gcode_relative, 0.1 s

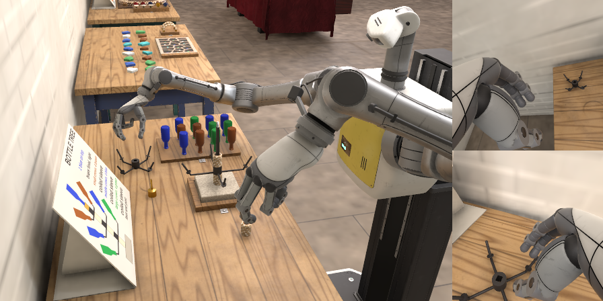R 734 -467 864, 0 47 -88, 100 0 0, 42, tips 14 21 134, 26 80 136, 7 80 135, -11 44 71. L 530 383 1127, 7 -16 -98, -91 -43 0, 43, tips 14 -21 134, 26 -80 136, 7 -80 135, -11 -44 71. Base. Camera 738 971 1577, -21 -85 -48, -97 23 1

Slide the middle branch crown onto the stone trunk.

T1 G91 G1 X-1.3 Y9.5 Z-18.1 A0.0 B0.0 C0.0 S42.4
